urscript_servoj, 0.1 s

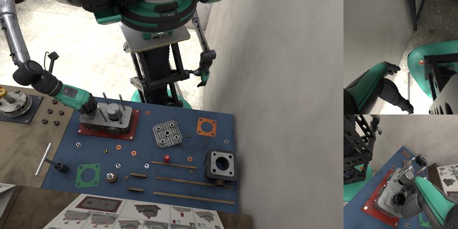R joints 97 129 -113 130 111 -58 -71, 227 -377 887, -1 0 -100, 51 86 0, 18, tips 15 24 124, 15 69 125, 7 45 63, -10 42 56, -22 42 51. L joints -48 5 0 123 1 -75 34, 73 212 636, -59 -27 -76, -63 -43 65, 96, tips 15 12 123, 21 -106 124, 4 -106 125, -13 -107 122, -28 -104 102. Torso joints 273. Base. Camera 683 -263 1522, -42 24 -87, 40 91 6
servoj([1.6971, 2.2564, -1.9665, 2.2727, 1.9442, -1.0188, -1.2447]) # right
rq_move(206) # right
set_thumb([0.015, 0.024, 0.124]) # right
set_index([0.015, 0.069, 0.125]) # right
set_middle([0.007, 0.045, 0.063]) # right
set_ring([-0.010, 0.042, 0.056]) # right
set_little([-0.022, 0.042, 0.051]) # right
servoj([-0.8425, 0.0844, -0.0014, 2.1466, 0.0088, -1.3082, 0.5953]) # left
rq_move(0) # left
set_thumb([0.015, 0.012, 0.123]) # left
set_index([0.021, -0.106, 0.124]) # left
set_middle([0.004, -0.106, 0.125]) # left
set_ring([-0.013, -0.107, 0.122]) # left
set_little([-0.028, -0.104, 0.102]) # left
set_torso([0.273])
set_base([0.000, 0.000, 0.0000])

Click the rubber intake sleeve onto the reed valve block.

servoj([1.6962, 2.2432, -1.9898, 2.2589, 1.9396, -1.0002, -1.2558]) # right
rq_move(246) # right
set_thumb([0.020, 0.065, 0.106]) # right
set_index([0.023, 0.028, 0.106]) # right
set_ring([-0.010, 0.043, 0.056]) # right
set_little([-0.021, 0.042, 0.051]) # right
servoj([-0.8405, 0.0836, -0.0030, 2.1468, 0.0064, -1.3112, 0.5964]) # left
